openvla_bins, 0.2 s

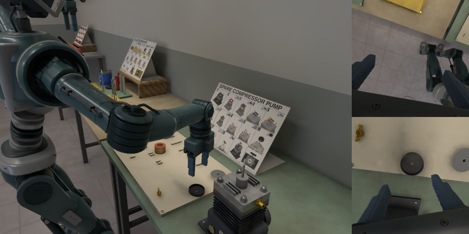R 76 169 848, -1 92 39, 62 -31 72, 68. L -516 -440 1236, 0 92 40, 60 32 -73, 110. Base. Camera 605, 0 -92 -40

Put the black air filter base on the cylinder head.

124 148 145 128 128 129 157 128 128 128 128 128 128 255 128 128 128
